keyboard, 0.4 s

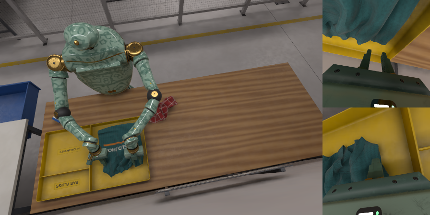R -406 1112 111, 18 86 -48, -98 11 -18, 0. L -181 1067 112, 8 85 -52, 98 2 18, 29. Base. Camera 1137, -2 91 42, 100 3 0

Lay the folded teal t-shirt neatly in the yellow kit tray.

R> z3 L> a37 f2 s13 k3 l1
